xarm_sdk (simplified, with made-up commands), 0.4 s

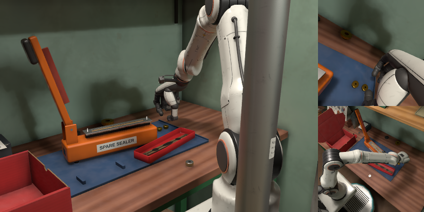R 654 -257 55, 2 1 -100, 99 -16 2, 27, tips 23 33 155, 24 100 156, 9 62 106, -14 57 94, -31 56 85. Camera -309 541 507, 75 -59 -30, -62 -78 -1
arm.set_servo_cartesian([653.6, -256.8, 55.3, 178.8, -0.6, 81.0])
arm.set_gripper_position(167)
arm.move_thumb(23.2, 33.0, 154.8)
arm.move_index(23.5, 100.1, 156.1)
arm.move_middle(9.0, 61.9, 105.6)
arm.move_ring(-13.8, 56.8, 93.8)
arm.move_little(-30.6, 55.7, 84.6)

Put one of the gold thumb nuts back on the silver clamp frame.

arm.set_servo_cartesian([654.3, -259.7, 25.1, 178.3, 0.0, 80.9])
arm.move_thumb(23.1, 33.1, 154.8)
arm.move_index(23.6, 100.5, 156.6)
arm.move_middle(8.9, 61.9, 105.7)
arm.move_ring(-13.8, 57.2, 93.5)
arm.move_little(-30.4, 55.8, 84.6)
